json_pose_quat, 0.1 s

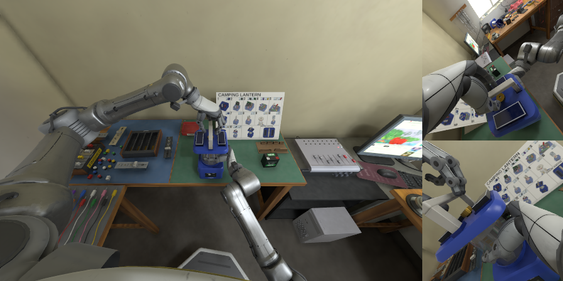R 562 76 165, 28 94 -20, 96 -29 0, 88, tips 10 0 134, 25 104 136, 7 104 135, -11 105 131. L 562 75 290, 0 0 -100, -14 99 0, 34, tips 14 -26 134, 25 -76 135, 6 -75 135, -11 -43 71. Base. Head 8 46. Camera 135 12 680, 69 10 -72, 14 -99 0
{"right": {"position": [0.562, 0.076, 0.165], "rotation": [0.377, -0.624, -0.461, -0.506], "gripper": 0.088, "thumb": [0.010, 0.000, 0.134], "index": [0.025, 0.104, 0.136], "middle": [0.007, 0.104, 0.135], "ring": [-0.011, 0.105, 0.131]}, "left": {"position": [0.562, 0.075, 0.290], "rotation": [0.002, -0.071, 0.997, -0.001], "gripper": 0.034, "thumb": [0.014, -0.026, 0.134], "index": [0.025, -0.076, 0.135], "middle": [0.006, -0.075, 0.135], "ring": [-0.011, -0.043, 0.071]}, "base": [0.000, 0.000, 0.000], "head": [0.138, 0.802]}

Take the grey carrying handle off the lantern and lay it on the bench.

{"right": {"position": [0.562, 0.075, 0.165], "rotation": [0.376, -0.624, -0.460, -0.507], "gripper": 0.073, "thumb": [0.009, 0.024, 0.134], "index": [0.024, 0.095, 0.137], "middle": [0.006, 0.094, 0.135], "ring": [-0.011, 0.100, 0.132]}, "left": {"position": [0.563, 0.074, 0.291], "gripper": 0.028, "thumb": [0.015, -0.029, 0.134], "index": [0.025, -0.072, 0.135], "middle": [0.006, -0.072, 0.135], "ring": [-0.011, -0.043, 0.072]}}
